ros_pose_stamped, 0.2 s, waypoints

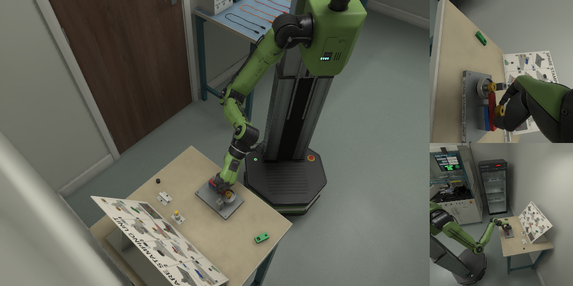R 492 -433 75, -6 -57 -82, 100 -8 -1, 14, tips 15 26 124, 15 68 126, 7 44 68, -10 41 61. Camera 1076 -431 1075, -61 -1 -79, 1 100 -2
pose: {position: {x: 0.4922, y: -0.4332, z: 0.0750}, orientation: {x: 0.702, y: 0.647, z: -0.222, w: 0.198}}
gripper: {position: 0.0144}
thumb: {thumb_x: 0.0151, thumb_y: 0.0263, thumb_z: 0.1242}
index: {index_x: 0.0152, index_y: 0.0676, index_z: 0.1256}
middle: {middle_x: 0.0067, middle_y: 0.0439, middle_z: 0.0685}
ring: {ring_x: -0.0099, ring_y: 0.0415, ring_z: 0.0607}

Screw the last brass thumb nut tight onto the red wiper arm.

pose: {position: {x: 0.4921, y: -0.4334, z: 0.0752}, orientation: {x: 0.702, y: 0.647, z: -0.222, w: 0.198}}
gripper: {position: 0.0143}
thumb: {thumb_x: 0.0146, thumb_y: 0.0257, thumb_z: 0.1242}
index: {index_x: 0.0151, index_y: 0.0668, index_z: 0.1256}
middle: {middle_x: 0.0067, middle_y: 0.0442, middle_z: 0.0711}
ring: {ring_x: -0.0099, ring_y: 0.0404, ring_z: 0.0650}
